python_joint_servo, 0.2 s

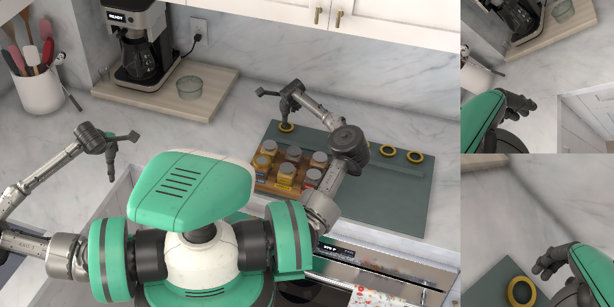R joints -62 137 58 69 87 -51 43, 683 -327 82, -1 1 -100, 97 -22 -1, 61, tips 15 9 124, 24 85 125, 6 85 125, -10 40 66, -21 40 59. L joints 111 78 -71 135 85 -92 57, 392 227 222, 0 0 -100, -100 0 0, 96, tips 15 12 123, 21 -106 124, 4 -106 125, -13 -107 122, -28 -104 102. Torso joints 253. Base. Camera -659 -8 1258, 71 -7 -70, -11 -99 -2
right.servo_j([-1.084, 2.390, 1.007, 1.203, 1.514, -0.885, 0.751])
right.gripper.move(0.061)
right.move_thumb(0.015, 0.009, 0.124)
right.move_index(0.024, 0.085, 0.125)
right.move_middle(0.006, 0.085, 0.125)
right.move_ring(-0.010, 0.040, 0.066)
right.move_little(-0.021, 0.040, 0.059)
left.servo_j([1.943, 1.355, -1.231, 2.359, 1.483, -1.599, 0.990])
left.gripper.move(0.096)
left.move_thumb(0.015, 0.012, 0.123)
left.move_index(0.021, -0.106, 0.124)
left.move_middle(0.004, -0.106, 0.125)
left.move_ring(-0.013, -0.107, 0.122)
left.move_little(-0.028, -0.104, 0.102)
torso.move(0.253)
base.move(0.000, 0.000, 0.000)

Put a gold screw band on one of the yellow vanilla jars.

right.servo_j([-1.145, 2.430, 0.989, 1.087, 1.604, -0.792, 0.617])
right.move_thumb(0.015, 0.008, 0.124)
right.move_ring(-0.010, 0.040, 0.065)
right.move_little(-0.022, 0.040, 0.059)
left.servo_j([1.946, 1.355, -1.229, 2.359, 1.487, -1.602, 0.989])
torso.move(0.251)
